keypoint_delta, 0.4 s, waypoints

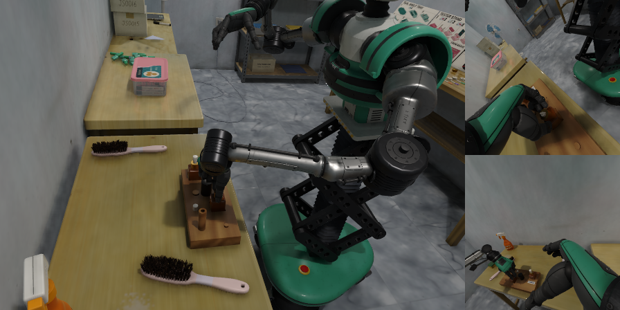R 41 256 941, 10 62 -78, -98 -6 -18, 96, tips 15 -12 123, 21 106 124, 4 106 125, -13 107 122, -28 104 102. L 17 533 611, 0 100 0, 1 0 -100, 28, tips 16 -25 124, 24 -68 125, 6 -68 125, -10 -40 62, -22 -39 57. Camera 614, 6 56 82, 100 -10 0

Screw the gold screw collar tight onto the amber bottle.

R501499500499501500499501500 L502499501538500512460501485t500500500i500501500m500499500r500500503l500500501
